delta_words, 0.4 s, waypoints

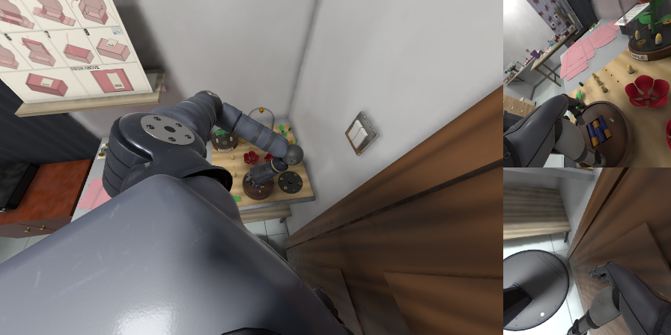R 183 730 -128, -34 90 -27, 60 43 68, 96, tips 15 -12 123, 21 106 124, 4 106 125, -13 107 122, -28 104 102. L 32 663 318, 0 100 0, 99 0 14, 73, tips 15 5 125, 20 -100 125, 4 -67 117, -10 -40 66, -21 -39 59. Base. Head 51 60. Camera 1536, 0 87 50, 100 0 0

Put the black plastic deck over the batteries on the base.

R right 0 L down 1 tipaway 0 open 23t500507498i504495499m502460508l500500500 B500500500 E499500
